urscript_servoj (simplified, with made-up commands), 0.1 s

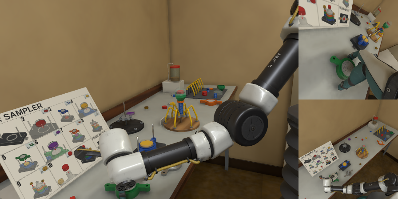R joints 37 -2 47 -36 -97 111, 514 -318 19, 0 0 -100, -34 -94 0, 96, tips 15 -9 124, 24 103 125, 6 103 125, -10 40 66, -22 39 60. Torso joints 401. Base. Camera 555 269 461, -21 -94 -28, -97 24 -7
servoj([0.6420, -0.0355, 0.8269, -0.6313, -1.7017, 1.9384])
rq_move(0)
set_thumb([0.015, -0.009, 0.124])
set_index([0.024, 0.103, 0.125])
set_middle([0.006, 0.103, 0.125])
set_ring([-0.010, 0.040, 0.066])
set_little([-0.022, 0.039, 0.060])
set_torso([0.401])
set_base([0.000, 0.000, 0.0000])

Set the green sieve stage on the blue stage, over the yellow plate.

rq_move(56)
set_thumb([0.015, 0.004, 0.124])
set_index([0.024, 0.093, 0.125])
set_middle([0.006, 0.091, 0.125])
set_ring([-0.010, 0.040, 0.065])
set_little([-0.021, 0.040, 0.059])
